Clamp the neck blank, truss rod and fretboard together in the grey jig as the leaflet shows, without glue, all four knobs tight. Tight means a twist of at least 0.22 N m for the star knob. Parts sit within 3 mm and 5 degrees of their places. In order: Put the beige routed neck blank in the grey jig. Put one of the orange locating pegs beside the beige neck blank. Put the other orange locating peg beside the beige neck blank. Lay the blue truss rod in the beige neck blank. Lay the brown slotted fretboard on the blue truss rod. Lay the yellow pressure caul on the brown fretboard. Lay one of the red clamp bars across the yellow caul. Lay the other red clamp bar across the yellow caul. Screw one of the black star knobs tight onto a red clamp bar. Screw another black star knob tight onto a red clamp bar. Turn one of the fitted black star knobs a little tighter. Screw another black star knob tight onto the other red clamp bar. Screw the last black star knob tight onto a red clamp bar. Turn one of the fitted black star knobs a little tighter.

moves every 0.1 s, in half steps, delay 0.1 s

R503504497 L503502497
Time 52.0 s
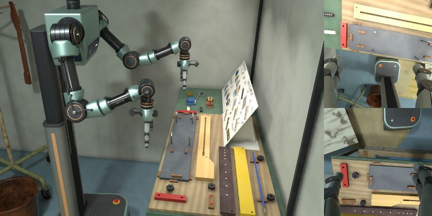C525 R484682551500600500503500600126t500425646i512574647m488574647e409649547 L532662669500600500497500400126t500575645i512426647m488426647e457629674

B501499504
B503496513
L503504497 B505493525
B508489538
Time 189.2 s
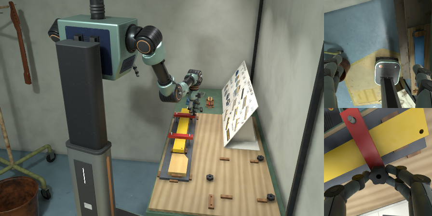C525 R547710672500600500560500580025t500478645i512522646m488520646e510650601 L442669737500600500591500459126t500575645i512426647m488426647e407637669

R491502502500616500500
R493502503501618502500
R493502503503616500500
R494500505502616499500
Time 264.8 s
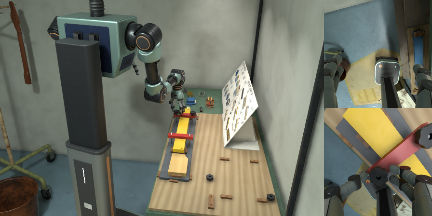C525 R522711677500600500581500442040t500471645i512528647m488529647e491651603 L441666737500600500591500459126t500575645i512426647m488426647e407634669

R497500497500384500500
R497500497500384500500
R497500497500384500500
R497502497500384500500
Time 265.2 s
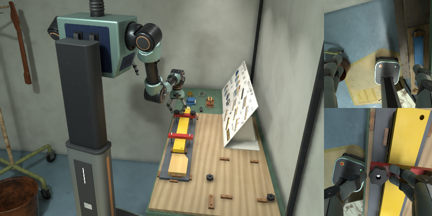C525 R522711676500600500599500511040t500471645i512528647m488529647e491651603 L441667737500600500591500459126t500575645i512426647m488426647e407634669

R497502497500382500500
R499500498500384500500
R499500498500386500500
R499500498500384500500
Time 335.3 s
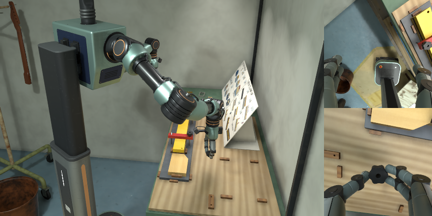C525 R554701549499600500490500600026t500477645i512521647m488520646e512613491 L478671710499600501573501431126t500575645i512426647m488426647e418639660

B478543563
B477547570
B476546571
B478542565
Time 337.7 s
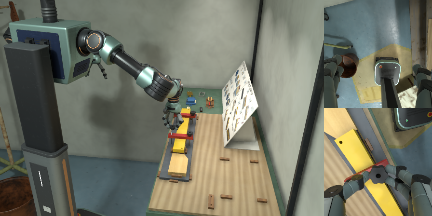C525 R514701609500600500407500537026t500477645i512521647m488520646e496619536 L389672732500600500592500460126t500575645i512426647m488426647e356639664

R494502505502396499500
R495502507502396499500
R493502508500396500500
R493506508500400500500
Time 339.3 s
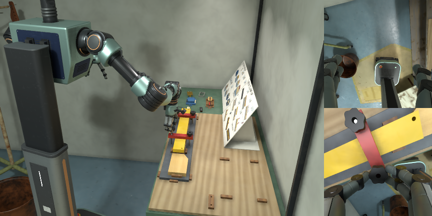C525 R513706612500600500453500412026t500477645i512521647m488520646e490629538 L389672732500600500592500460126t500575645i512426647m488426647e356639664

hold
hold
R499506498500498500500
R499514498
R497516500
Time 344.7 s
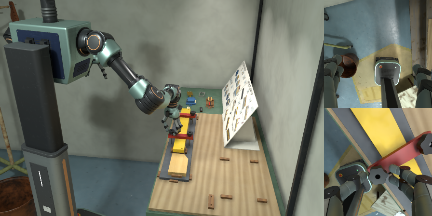C525 R512710612500600500584500446040t500471645i512528647m488528647e487633539 L389672732500600500592500460126t500575645i512426647m488426647e356639664

R499502498500382500500
R497502497500386500500
R497500497500384500500
R497500497500384500500
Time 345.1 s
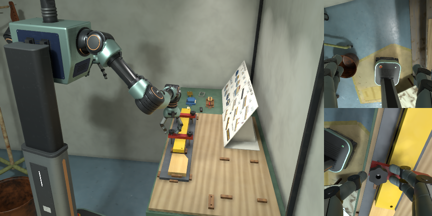C525 R512710612500600500597500526040t500471645i512528647m488528647e487633539 L389672732500600500592500460126t500575645i512426647m488426647e356639664

R499500498500382500500
R499500498500386500500
R499500498500386500500
R499502498500386500500
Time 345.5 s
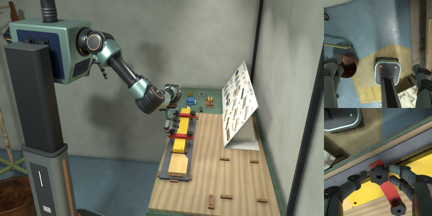C525 R513710612500600500535500594040t500471645i512528647m488528647e487632539 L389672732500600500592500460126t500575645i512426647m488426647e356639664

R499502498500386500500
R497500500500384500500
R497500500500384500500
R500500500500384500500
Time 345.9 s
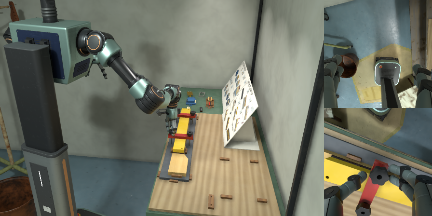C525 R513710612500600500453500588040t500471645i512528647m488528647e487632539 L389672732500600500592500460126t500575645i512426647m488426647e356639664

R500500500500386500500
R497500500500384500500
R497502500500384500500
R497502500500382500500
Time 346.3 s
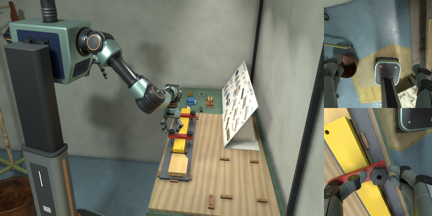C525 R513710612500600500403500524040t500471645i512528647m488528647e487632539 L389672732500600500592500460126t500575645i512426647m488426647e356639664

R497500500500384500500
R498500501502386499500
R498500501502384499500
R497500500499388498500
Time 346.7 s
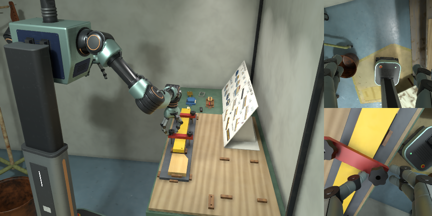C525 R513710612500600501417500444040t500471645i512528647m488528647e487632539 L389672732500600500592500460126t500575645i512426647m488426647e356639664

R496500498499418498500
R497500500500460500500
hold
hold
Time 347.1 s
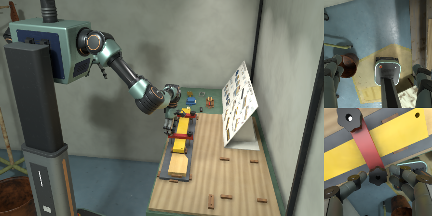C525 R513710612500600500453500412040t500471645i512528647m488528647e487633539 L389672732500600500592500460126t500575645i512426647m488426647e356639664

Rt500501500i500498500m500498500
Rt500504500i500495500m500495500
Ri500495500
Rt500504500i500495500m500495500
Rt500504500i500495500m500495500
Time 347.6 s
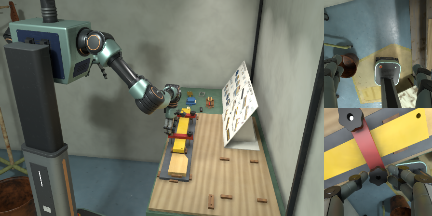C525 R513710612500600500452500412034t500474645i512525647m488525647e487633539 L389672732500600500592500460126t500575645i512426647m488426647e356639664

Rt500504500i500495500m500495500
Rt500499500i500498500m500499500
Rt500506498i500495498m500495498
Rt500514495i500489496m500489496
Rt500522492i500484494m500484494
R497500500500502500500
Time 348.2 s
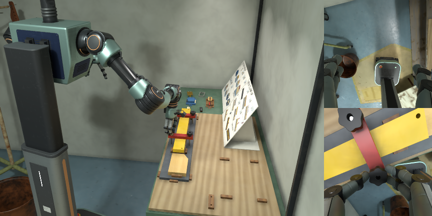C525 R513710612500600500452500412027t500476645i512520646m488521646e487633539 L389672732500600500592500460126t500575645i512426647m488426647e356639664

R499500498500534500500
R497500497500578500500t500514496i500489497m500489497
R497500497502606499500
R497500497500612500500
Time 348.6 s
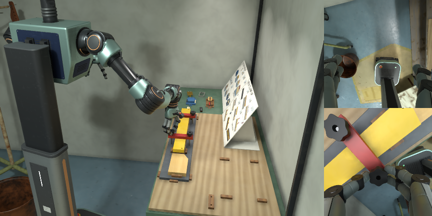C525 R513710612500600500418500443026t500477645i512520646m488521646e487632539 L389672732500600500592500460126t500575645i512426647m488426647e356639664

R497500497500612500500t500515494m500488496
R497502497500616500500t500514495
R497500497500616500500
R497500497500612500500t500515495i500488496m500486496
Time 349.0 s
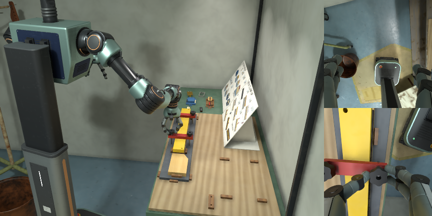C525 R513710612500600500402500522026t500477645i512520647m488521646e487632539 L389672732500600500592500460126t500575645i512426647m488426647e356639664

R499502498500616500500t500514495i500489496m500488496
R499500498500614500500t500515495i500488496m500486496
R497500497500616500500t500517493i500486495m500485495
R497502497500614500500t500520492i500484494m500483494
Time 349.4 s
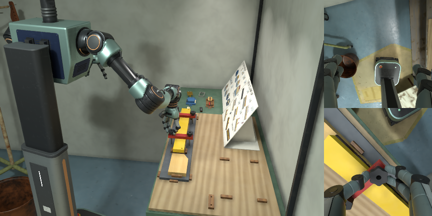C525 R512710612500600500450500587026t500478645i512520647m488522647e487632539 L389672732500600500592500460126t500575645i512426647m488426647e356639664

R499500498500614500500
R499500498500616500500
R499500498500614500500
R499500498500616500500
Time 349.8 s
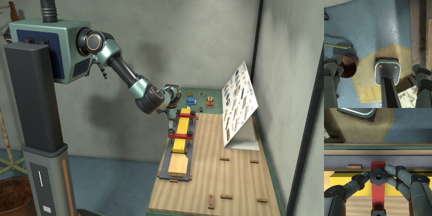C525 R512710612500600500531500595026t500478645i512520646m488521646e487632539 L389672732500600500592500460126t500575645i512426647m488426647e356639664

R499500498500614500500
R497500497500612500500
R497500497500614500500
R497500497500614500500
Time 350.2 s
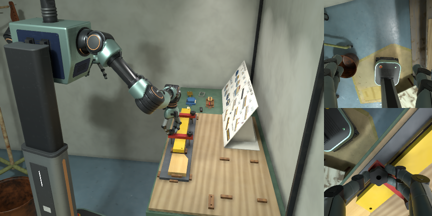C525 R512710612500600501591500541026t500478645i512520646m488521646e487632539 L389672732500600500592500460126t500575645i512426647m488426647e356639664

R497500497500614500500
R497500497500614500500
R497500497498612501500
R497500497498616501500
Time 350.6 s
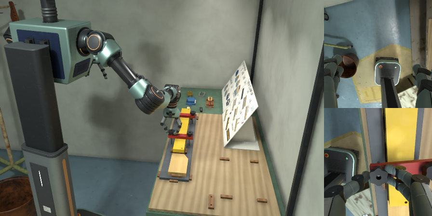C525 R512710612500600500592500461026t500478645i512520646m488521646e487633539 L389672732500600500592500460126t500575645i512426647m488426647e356639664

R497500497500614500500
R497500497500616500500
R497500497500614500500
R497500497500612500500
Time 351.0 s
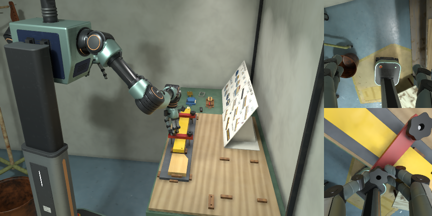C525 R513710612500600500543500410026t500478645i512520646m488521646e487633539 L389672732500600500592500460126t500575645i512426647m488426647e356639664

R497500497500582500500
R497500497500538500500
hold
hold
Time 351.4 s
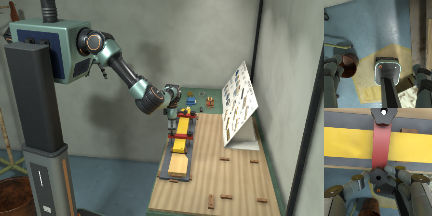C525 R513710612500600500497500400026t500478645i512520646m488521646e487633539 L389672732500600500592500460126t500575645i512426647m488426647e356639664

R496500498500498500500t500518493i500486495m500485495
R496500498500496500500t500508497i500494498m500493498
R496500498500492500500t500499500i500501500m500501500
R496500498500482500500t500499500i500502500m500502500
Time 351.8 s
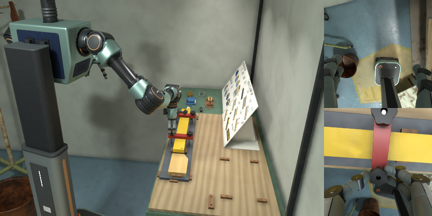C525 R513710612500600500499500400028t500476645i512521646m488521646e487633539 L389672732500600500592500460126t500575645i512426647m488426647e356639664

R496500498500446500500t500498500i500503500m500503500
R496502498500408500500t500497500i500504500m500504500
R496502498500388500500t500495500i500506500m500505500
R497500497500384500500m500504500
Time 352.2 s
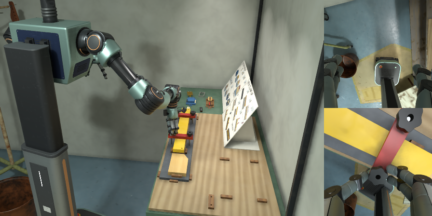C525 R512710612500600500544500410034t500473645i512524646m488525646e486633539 L389672732500600500592500460126t500575645i512426647m488426647e356639664

R499500498502386499500t500498500
R499500498502384499500
R496500498500382500500m500501500
R496500498500384500500
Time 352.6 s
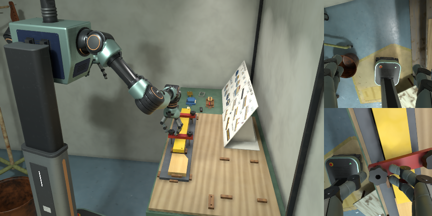C525 R512710612500600500599500484041t500470645i512528647m488528647e487633539 L389672732500600500592500460126t500575645i512426647m488426647e356639664

R499500498500384500500
R499500498500382500500
R499502498500382500500
R497502497500386500500
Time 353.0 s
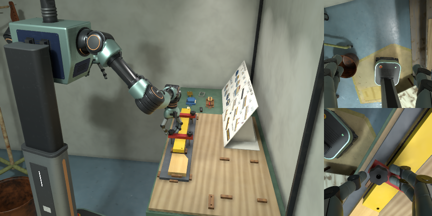C525 R512710612500600500578500563041t500470645i512528647m488528647e487633539 L389672732500600500592500460126t500575645i512426647m488426647e356639664

R499500498500386500500
R499500498500386500500
R499500498502384499500
R499500498502382499500
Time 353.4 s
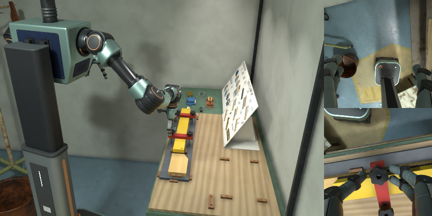C525 R513710612500600500505500600041t500470645i512528647m488528647e487632539 L389672732500600500592500460126t500575645i512426647m488426647e356639664

R499500498499386498500
R499502498499384498500
R499502498500382500500
R500500500500382500500
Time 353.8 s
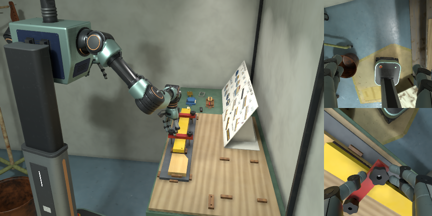C525 R513710612500600500429500571041t500470645i512528647m488528647e487632539 L389672732500600500592500460126t500575645i512426647m488426647e356639664

R498500501500384500500
R497500500500384500500
R497500500500384500500
R497500500500384500500
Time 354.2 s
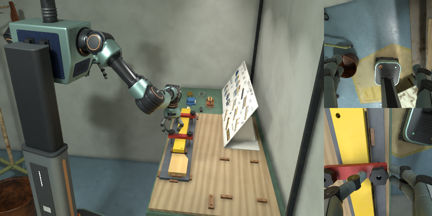C525 R513710612500600500400500494041t500470645i512528647m488528647e487632539 L389672732500600500592500460126t500575645i512426647m488426647e356639664

R497502500500384500500
R498500501502382499500
R498500501502384499500
R497500500502418499500
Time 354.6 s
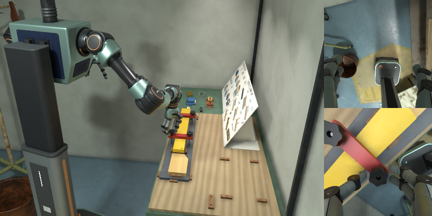C525 R513710612500600500431500428041t500470645i512528647m488528647e487633539 L389672732500600500592500460126t500575645i512426647m488426647e356639664

R496500498500464500500
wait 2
Rt500501500i500498500m500498500
Rt500504500i500495500m500495500
hold
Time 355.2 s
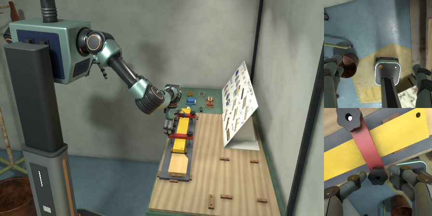C525 R513710612500600500451500413040t500470645i512528647m488528647e487633539 L389672732500600500592500460126t500575645i512426647m488426647e356639664

Rt500504500i500495500m500495500
Rt500504500i500495500m500495500
Rt500504500i500495500m500495500
Rt500499500i500495500m500495500
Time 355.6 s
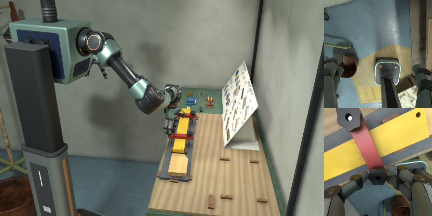C525 R513710612500600500451500413029t500475646i512521647m488522647e487633539 L389672732500600500592500460126t500575645i512426647m488426647e356639664

Rt500505499i500496499m500496499
Rt500514496i500491497m500491497
Rt500522491i500486494m500486494
Rt500522491i500485494m500485494
R499500498499532498500t500522491i500484494m500483494
R499500498499580498500
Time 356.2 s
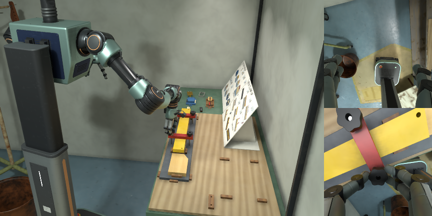C525 R513710612499600500451500413026t500477645i512519646m488520646e487633539 L389672732500600500592500460126t500575645i512426647m488426647e356639664

R497500497502608499500t500521492
R497500497502616499500
R499500498500616500500
R497500500500618500500
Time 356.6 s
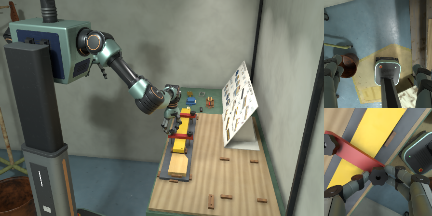C525 R513710612500600500407500462025t500477645i512519646m488520646e487633539 L389672732500600500592500460126t500575645i512426647m488426647e356639664

R497500500500616500500
R497500497500616500500
R499500498500618500500
R497500500500616500500
